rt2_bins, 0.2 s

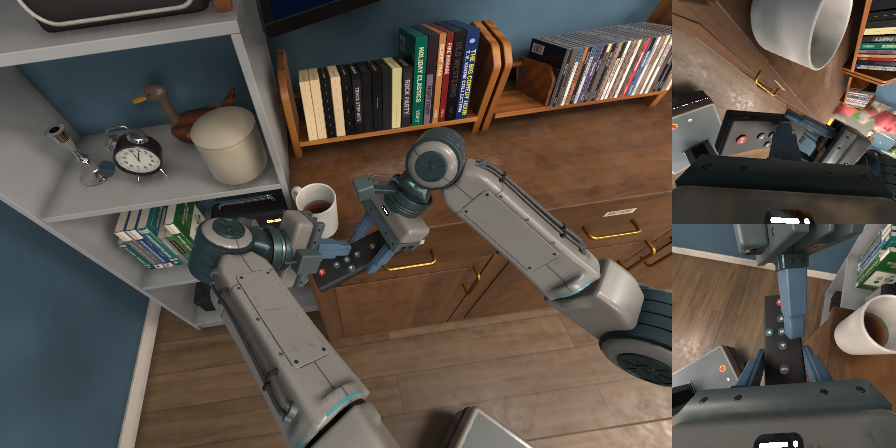R 635 -148 83, 25 45 -86, 89 -47 1, 52. L 666 -124 102, -35 -71 -61, 3 -66 75, 0. Camera 478 76 577, 39 -41 -83, -79 -61 -8

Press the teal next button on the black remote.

0 128 128 128 128 128 128 158 131 134 140 128 128 128 255
